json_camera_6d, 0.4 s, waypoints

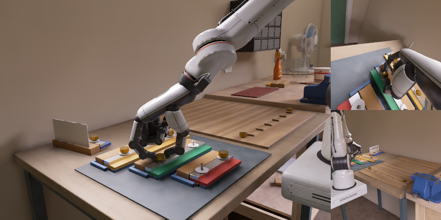R -13 122 691, 5 97 24, -97 -1 23, 4, tips 14 47 155, 34 82 157, 9 63 99, -14 58 88, -31 58 79. Camera 317, -4 -97 -24
{"arm": {"position": [-0.013, 0.122, 0.691], "rotation": [-0.223, 0.245, -0.944, -0.974, -0.009, 0.227], "gripper": 0.004, "thumb": [0.014, 0.047, 0.155], "index": [0.034, 0.082, 0.157], "middle": [0.009, 0.063, 0.099], "ring": [-0.014, 0.058, 0.088], "little": [-0.031, 0.058, 0.079]}}

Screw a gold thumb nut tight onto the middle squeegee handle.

{"arm": {"position": [-0.013, 0.123, 0.691], "rotation": [-0.223, 0.246, -0.943, -0.974, -0.008, 0.228], "gripper": 0.000, "thumb": [0.026, 0.052, 0.152], "index": [0.026, 0.078, 0.153], "middle": [0.009, 0.063, 0.099], "ring": [-0.014, 0.058, 0.087], "little": [-0.030, 0.058, 0.080]}}
